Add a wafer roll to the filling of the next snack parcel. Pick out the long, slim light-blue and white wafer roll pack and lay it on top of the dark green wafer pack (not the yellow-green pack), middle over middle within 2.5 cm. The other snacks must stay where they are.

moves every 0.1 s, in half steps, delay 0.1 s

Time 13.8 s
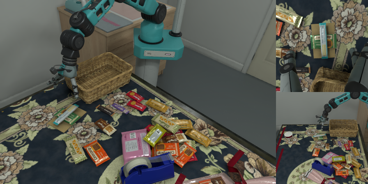C540 R431666440483594469412500548106t500436622i519584611m500562623r481585610

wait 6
Ri500503497
hold
hold
Ri500502498
hold
hold
Ri500502498
hold
hold
Ri500502498
hold
hold
Ri500502498
hold
Ri500502498
done
